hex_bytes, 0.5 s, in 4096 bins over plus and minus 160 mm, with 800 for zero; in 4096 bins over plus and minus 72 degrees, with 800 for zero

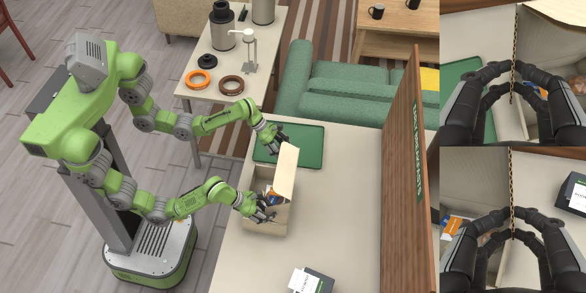R 96 1290 712, 74 67 -2, -2 -1 -100, 0, tips 19 -7 146, 18 6 146, -18 6 146, -18 -7 146. L 179 1269 977, 62 71 -33, -48 1 -88, 0, tips 18 7 146, 18 -6 146, -18 -7 145, -18 6 146. Base. Camera 1477, -5 78 63, 100 7 0

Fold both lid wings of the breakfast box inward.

6B26E481E6A8991927FFF8008008008008008008008008008008008006959017E993D9986C8FFF8008008008008008008007F680D800800800800800800
